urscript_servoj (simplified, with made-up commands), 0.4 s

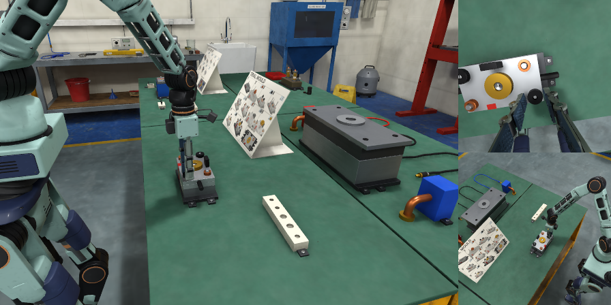R joints 38 45 46 119 -54 39 -142, 447 -6 100, 0 -1 -100, 11 -99 1, 37. Torso joints 428. Base. Camera 361 -832 552, 23 87 -43, 97 -25 0
servoj([0.6692, 0.7909, 0.7997, 2.0835, -0.9496, 0.6846, -2.4727])
rq_move(186)
set_torso([0.428])
set_base([0.000, 0.000, 0.0000])

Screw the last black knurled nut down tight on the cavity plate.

servoj([0.6648, 0.7864, 0.7923, 2.0855, -0.9432, 0.6793, -2.4465])
rq_move(254)
set_base([0.000, 0.000, -0.0001])
